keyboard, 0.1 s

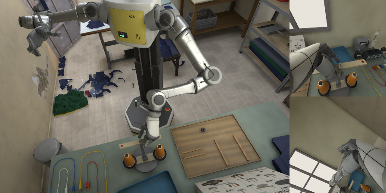R -468 404 654, 82 -8 -57, -57 5 -82, 104, tips 9 -10 133, 25 112 135, 7 113 135, -11 113 131. L -91 815 355, -53 83 -14, -30 -3 95, 19, tips 14 -25 134, 18 -74 136, 7 -48 71, -11 -45 63. Base. Camera 1104, -7 79 61, 100 9 0

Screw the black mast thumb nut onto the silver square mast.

L> d3 r12 w6 z3 thumb -1 -1 0 middle 0 0 1 ring 0 0 1
